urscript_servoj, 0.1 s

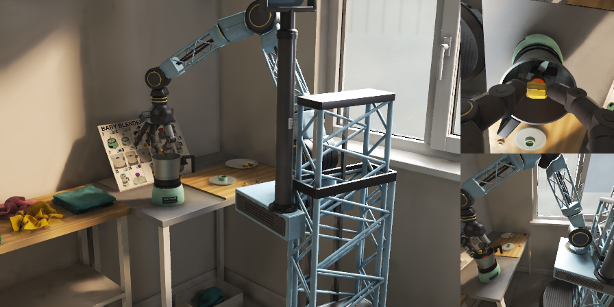R joints -4 23 34 104 -16 57 28, 590 316 231, 0 0 -100, 96 29 0, 23, tips 0 -25 175, 30 119 162, 0 22 177, -30 118 162. Torso joints 441. Base. Camera -1301 1128 776, 83 -49 -27, -51 -86 0
servoj([-0.0639, 0.4095, 0.5998, 1.8220, -0.2772, 0.9937, 0.4882])
rq_move(216)
set_thumb([0.000, -0.025, 0.175])
set_index([0.030, 0.119, 0.162])
set_middle([0.000, 0.022, 0.177])
set_ring([-0.030, 0.118, 0.162])
set_torso([0.441])
set_base([0.000, 0.000, 0.0000])

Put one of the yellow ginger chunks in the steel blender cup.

servoj([-0.0638, 0.4130, 0.5985, 1.8251, -0.2785, 0.9868, 0.4878])
rq_move(219)
set_thumb([0.000, -0.024, 0.175])
set_index([0.030, 0.119, 0.161])
set_middle([0.000, 0.020, 0.177])
set_ring([-0.030, 0.119, 0.161])
